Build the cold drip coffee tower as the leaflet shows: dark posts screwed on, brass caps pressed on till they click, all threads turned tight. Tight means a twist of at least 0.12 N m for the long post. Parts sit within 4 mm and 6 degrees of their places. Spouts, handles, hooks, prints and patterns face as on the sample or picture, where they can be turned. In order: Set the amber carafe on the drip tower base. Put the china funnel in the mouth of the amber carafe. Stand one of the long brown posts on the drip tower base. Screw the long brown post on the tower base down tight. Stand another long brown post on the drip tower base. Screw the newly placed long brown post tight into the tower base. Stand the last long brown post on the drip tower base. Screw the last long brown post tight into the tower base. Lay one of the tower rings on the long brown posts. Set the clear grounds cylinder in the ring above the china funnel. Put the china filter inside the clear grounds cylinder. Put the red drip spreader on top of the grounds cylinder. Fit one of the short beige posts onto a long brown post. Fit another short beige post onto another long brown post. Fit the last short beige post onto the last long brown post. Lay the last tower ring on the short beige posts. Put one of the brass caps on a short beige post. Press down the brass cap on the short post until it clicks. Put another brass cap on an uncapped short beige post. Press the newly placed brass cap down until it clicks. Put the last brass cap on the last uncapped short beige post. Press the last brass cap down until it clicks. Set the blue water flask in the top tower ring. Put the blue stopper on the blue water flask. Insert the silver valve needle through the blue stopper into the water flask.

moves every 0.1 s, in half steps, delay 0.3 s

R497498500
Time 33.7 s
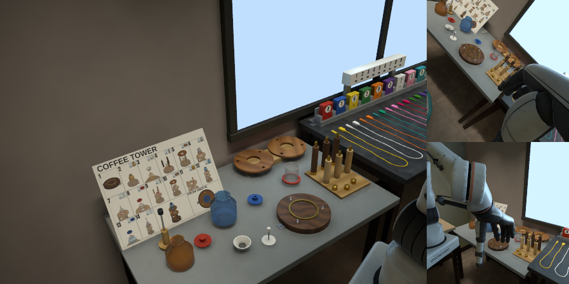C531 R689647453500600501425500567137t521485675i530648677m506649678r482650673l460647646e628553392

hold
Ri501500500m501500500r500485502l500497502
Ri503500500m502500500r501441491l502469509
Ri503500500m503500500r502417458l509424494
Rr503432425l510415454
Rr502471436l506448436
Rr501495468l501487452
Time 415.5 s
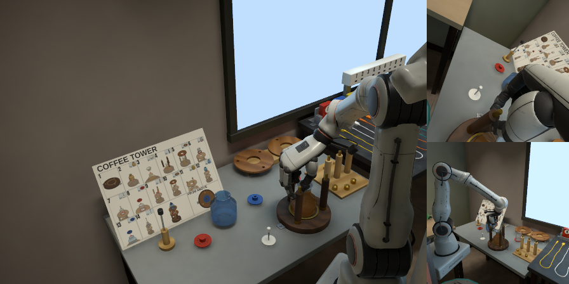C531 R556693485498600499401498485000t511551675i527581678m509564598r486559589l469558579e584576407

Rt508489501i500507500
Rt499496500i503504500
Rt490501500i509500500
Rt485506500i514495500
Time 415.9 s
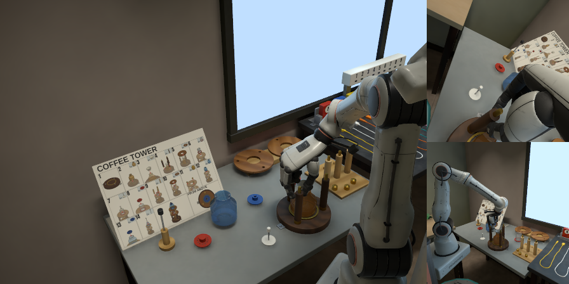C531 R557693485499600499401498485011t520542677i523585678m509564599r486559589l469558579e585576407

Rt486509500i514492500
Rt494509500i507492500
Rt503511499i498489498
Rt511514499i493485496
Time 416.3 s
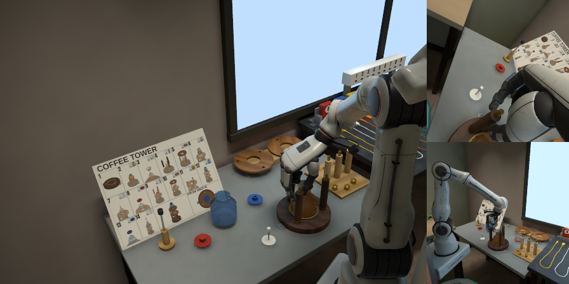C531 R557692484499600499401499486009t508544677i535584678m509564598r486559589l469558579e585576406

Rt511513498i492485495
Rt513508499i494488495
Ri493489495
Rt514507498
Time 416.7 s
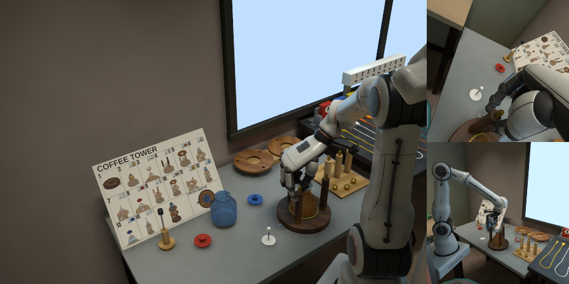C531 R557692484499600499401498486000t506553677i538578678m509564598r486559589l469558579e584576407

Rt514508497i493488494
Rt515509497i493487494
Rt516510497i494487494
Rt516510497i495487495
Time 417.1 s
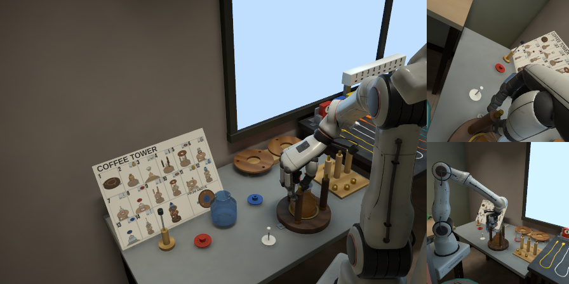C531 R556693484499600499401498485000t508552676i534580679m509564598r486559589l469558579e584576407

Rt516510497
R504498493
Rt509491502i499505501
Rt508488502i499508501
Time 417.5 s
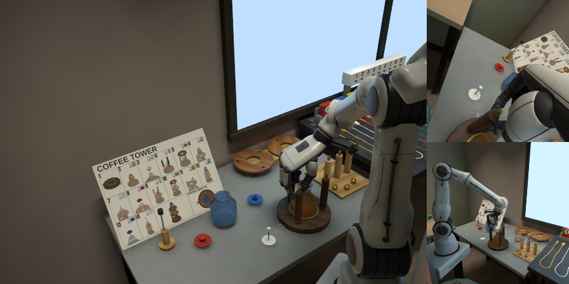C531 R556693485498600499401498485000t512552675i524581678m509564598r486559589l469558579e584576407

Rt506490501i501507500
Rt495498500i507502500
Rt487503500i513497500
Rt484508500i514493500
